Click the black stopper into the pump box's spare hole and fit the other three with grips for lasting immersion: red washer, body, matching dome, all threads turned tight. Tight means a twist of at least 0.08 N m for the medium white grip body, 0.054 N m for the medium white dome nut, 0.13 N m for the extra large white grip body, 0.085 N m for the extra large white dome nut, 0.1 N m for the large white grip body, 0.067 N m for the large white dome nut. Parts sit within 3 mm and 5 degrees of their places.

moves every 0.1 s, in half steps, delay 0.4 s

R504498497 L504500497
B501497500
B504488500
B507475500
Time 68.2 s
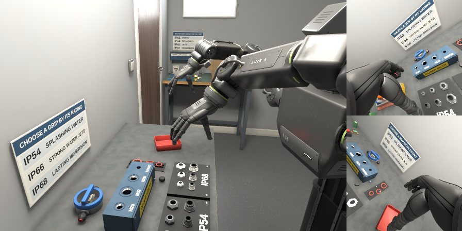C522 R509570486500600500401500490080t513490603i518589604m503590605r489590602l476588586e594536531 L513573387500600500599500510081t513510603i518411604m503410605r489410602l476412586e570513323

B511464500
B514455500
L498498511 B515449500
B516446500
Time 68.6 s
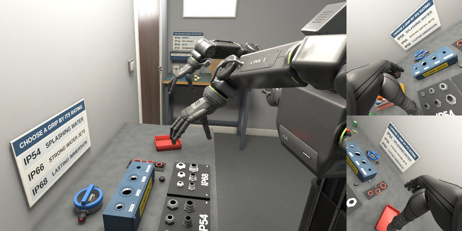C522 R509569487500600501401500490080t513490603i518589604m503590605r489590602l476588586e594536533 L512573389500600501599500510081t513510603i518411604m503410605r489410602l476412586e569513325

B516447500
B515450500
B513456500
B511464500
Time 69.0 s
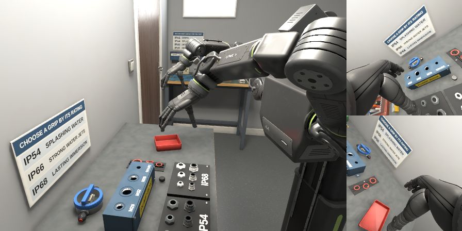C522 R500570509500600500401500490080t513490603i518589604m503590605r489590602l476588586e586536551 L503573411500600500599500510081t513510603i518411604m503410605r489410602l476412586e561513343

B508474500
R505496493 B504486500
hold
hold
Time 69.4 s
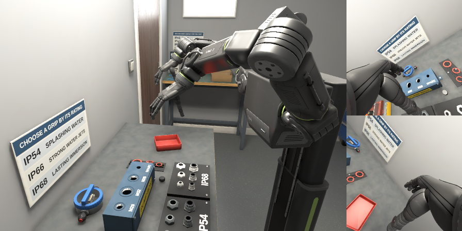C522 R491570531500600500401500490080t513490603i518589604m503590605r489590602l476588586e576536575 L494573433500600500599500510081t513510603i518411604m503410605r489410602l476412586e551513367

hold
hold
hold
hold
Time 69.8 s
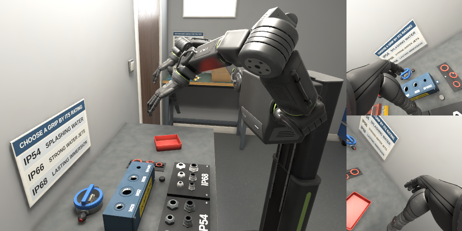C522 R489570534500600500401500490080t513490603i518589604m503590605r489590602l476588586e574535579 L493573436500600500599500510081t513510603i518411604m503410605r489410602l476412586e550513370

hold
hold
hold
hold
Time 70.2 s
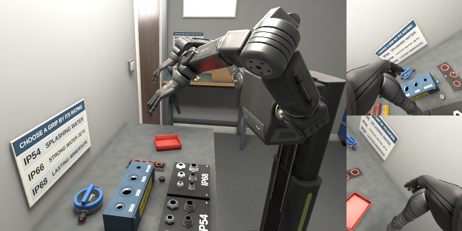C522 R489570534500600500401500490080t513490603i518589604m503590605r489590602l476588586e574536579 L493573436500600500599500510081t513510603i518411604m503410605r489410602l476412586e550513371

hold
hold
Li499500500m500506500r500501500
Li498500500m500528495r500517501l501507503
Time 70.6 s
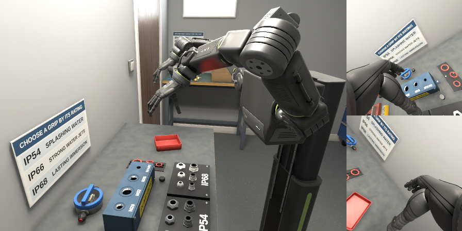C522 R490570534500600500401500490080t513490603i518589604m503590605r489590602l476588586e574536579 L493573435500600500599500510081t513510603i518411604m503410605r489410602l476412586e550513371

Li496500500m501547477r501544490l503531505
Li496500500m502544463r502554464l506551489
Lm502525466r502539456l505547465
Lm501508480r501514464l504525460
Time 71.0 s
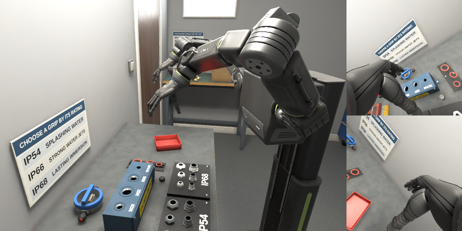C522 R489570534500600500401500490080t513490603i518589604m503590605r489590602l476588586e574536579 L493573436500600500599500510081t513510603i517411604m503419605r489414603l477413586e550513371

Lm500502493l501505474
Lm500501495
L504498497500502500500t500498501i500503501r500500498l500499497
L504498497494512503500t500492501i500509501
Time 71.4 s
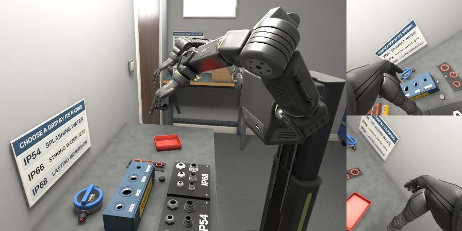C522 R489570534500600500401500490080t513490603i518589604m503590605r489590602l476588586e574536579 L493573436500600500599500510061t513511603i513412604m505463567r491467561l483468560e550513371

L504498499491526506500t500489501i500512501
L504500499487534508500t500488501i500511500
L504500499487538508500
L504500499485538509500i500506499
